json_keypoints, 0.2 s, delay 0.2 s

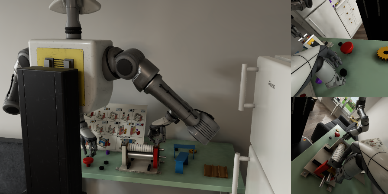R 434 -230 142, 9 5 -99, -20 98 3, 6, tips 17 35 122, 19 66 123, 7 48 68, -11 46 60. L 379 165 32, -1 -3 -100, 31 95 -3, 39, tips 14 -23 134, 25 -79 135, 7 -79 135, -11 -44 72. Base. Camera -945 -721 707, 91 37 -21, 38 -93 1
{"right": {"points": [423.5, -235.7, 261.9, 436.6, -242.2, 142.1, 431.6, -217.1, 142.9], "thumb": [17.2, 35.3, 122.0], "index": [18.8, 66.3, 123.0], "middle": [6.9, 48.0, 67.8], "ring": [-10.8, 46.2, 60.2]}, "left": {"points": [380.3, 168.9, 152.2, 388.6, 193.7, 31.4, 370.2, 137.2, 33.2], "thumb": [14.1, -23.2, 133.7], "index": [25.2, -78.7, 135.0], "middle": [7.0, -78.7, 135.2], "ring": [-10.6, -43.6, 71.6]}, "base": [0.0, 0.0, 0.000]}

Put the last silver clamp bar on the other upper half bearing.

{"right": {"points": [428.3, -234.8, 258.4, 434.8, -241.0, 138.4, 431.8, -221.3, 138.8], "thumb": [17.9, 45.3, 118.1], "index": [20.3, 56.7, 119.1], "middle": [6.9, 48.0, 67.7]}, "left": {"points": [379.3, 168.9, 152.6, 387.7, 193.8, 31.8, 369.3, 137.1, 33.6], "thumb": [14.4, -22.6, 133.5], "index": [25.2, -78.8, 135.0], "middle": [6.9, -78.8, 134.9], "ring": [-10.6, -43.5, 72.2]}}
